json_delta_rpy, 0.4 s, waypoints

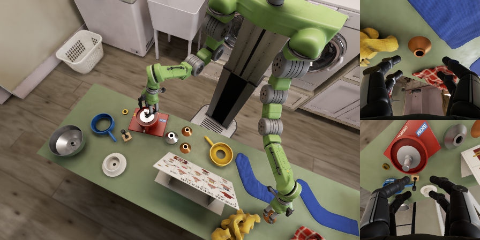R 577 -258 245, 32 -8 -94, 22 98 -1, 40, tips 18 -28 147, 18 28 147, -18 27 146, -18 -28 146. L 549 601 85, 25 42 -87, -85 53 0, 86, tips 18 54 147, 18 -48 147, -18 -48 147, -18 48 147. Base. Camera 837 148 1080, -35 -25 -90, -63 78 3

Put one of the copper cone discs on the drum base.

{"right": {"position": {"x": -0.5, "y": -1.2, "z": -1.0}, "rotation": {"roll": 0.4, "pitch": 0.3, "yaw": 0.0}, "thumb": {"thumb_x": 0.0, "thumb_y": -0.4, "thumb_z": -0.1}, "index": {"index_x": 0.0, "index_y": 1.0, "index_z": -0.1}, "middle": {"middle_x": 0.0, "middle_y": 0.2, "middle_z": 0.0}, "ring": {"ring_x": 0.0, "ring_y": 0.0, "ring_z": 0.7}}, "left": {"position": {"x": 1.6, "y": 2.3, "z": -2.1}, "rotation": {"roll": 0.4, "pitch": -0.4, "yaw": -1.0}, "grip": 0.48, "thumb": {"thumb_x": 0.0, "thumb_y": -14.0, "thumb_z": 0.0}, "index": {"index_x": 0.0, "index_y": 11.5, "index_z": 0.0}, "middle": {"middle_x": 0.0, "middle_y": 11.5, "middle_z": 0.0}, "ring": {"ring_x": 0.0, "ring_y": -11.5, "ring_z": 0.0}}, "base": {"forward": 0.0, "left": -0.1, "turn_left": 0.0}}
